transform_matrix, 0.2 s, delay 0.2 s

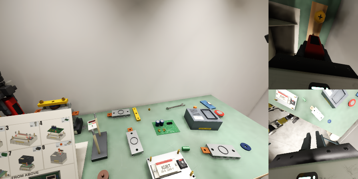R 440 -340 376, 0 0 -100, 90 -44 0, 18. L 390 655 201, 0 -1 -100, 92 39 -1, 42. Base. Camera 129 18 523, 85 17 -50, 19 -98 0
right matrix: 0.438 0.899 -0.001 0.440 0.899 -0.438 0.005 -0.340 0.004 -0.003 -1.000 0.376; gripper: 0.018
left matrix: -0.386 0.922 -0.002 0.390 0.922 0.386 -0.009 0.655 -0.007 -0.005 -1.000 0.201; gripper: 0.042
base: 0.000 0.000 0.000

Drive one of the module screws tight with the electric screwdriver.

right matrix: 0.438 0.899 -0.001 0.440 0.899 -0.438 0.005 -0.341 0.004 -0.003 -1.000 0.376
left matrix: -0.386 0.922 -0.001 0.390 0.922 0.386 -0.007 0.652 -0.007 -0.004 -1.000 0.252; gripper: 0.032
